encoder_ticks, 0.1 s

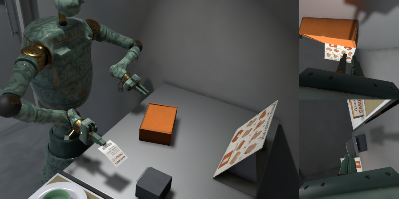R joints 79 69 -120 126 -3 -94 58, 485 -361 156, 96 -24 -17, -17 3 -99, 0. L joints 65 42 -97 130 21 -102 124, 472 132 142, 90 -6 -42, 8 100 2, 16. Torso joints 385. Base. Camera 980 -1149 980, -29 79 -54, 92 38 6
2946,2836,677,3481,2017,979,2704,0,2783,2529,941,3528,2290,883,3463,16,385,0,0,2048

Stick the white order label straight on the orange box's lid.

2935,2740,698,3487,2063,922,2693,0,2871,2539,941,3493,2410,1015,3346,0,386,0,0,2048
